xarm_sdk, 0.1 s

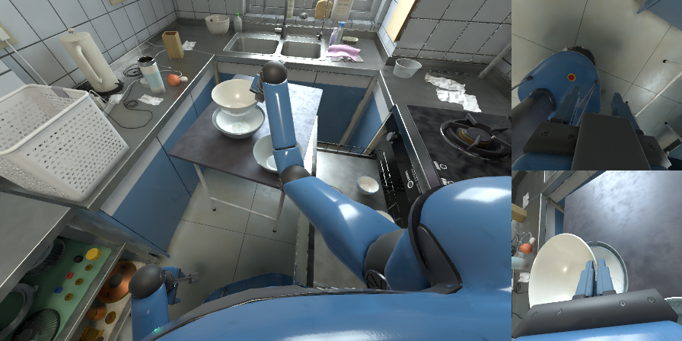R 779 -216 521, 70 -2 -71, -42 -82 -39, 8. L 230 222 196, 2 0 -100, 97 -26 2, 60. Base. Head -15 53. Camera 103 -19 947, 58 -16 -80, -26 -97 0
right.set_servo_cartesian([778.6, -216.5, 520.6, -151.6, -35.7, -44.5])
right.set_gripper_position(75)
left.set_servo_cartesian([230.4, 221.9, 196.3, 179.0, -0.2, 75.2])
left.set_gripper_position(543)
base.move(0.0, 0.0, 0.0)
head.move(-15.0, 53.0)

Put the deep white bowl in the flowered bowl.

right.set_servo_cartesian([777.6, -217.3, 495.3, -151.4, -35.0, -44.6])
right.set_gripper_position(0)
left.set_servo_cartesian([230.1, 221.8, 196.7, 179.0, -0.2, 75.2])
base.move(0.0, 0.1, 0.0)
